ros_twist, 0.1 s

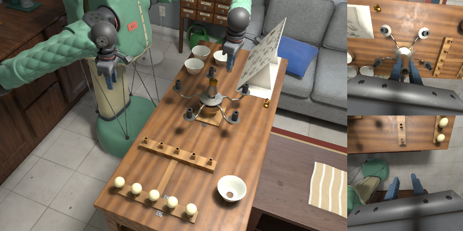R 468 -579 352, 0 0 -100, 34 -94 0, 32. L 793 -201 331, 0 0 -100, 0 -100 0, 20. Camera 1131 -1228 1101, -36 60 -72, 85 52 1

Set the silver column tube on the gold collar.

right_twist: {linear: {x: 0.000, y: 0.000, z: 0.000}, angular: {x: 0.00, y: 0.00, z: 0.00}}
right_gripper: {position: 0.032}
left_twist: {linear: {x: -0.153, y: -0.007, z: 0.025}, angular: {x: 0.00, y: 0.00, z: 0.00}}
left_gripper: {position: 0.000}
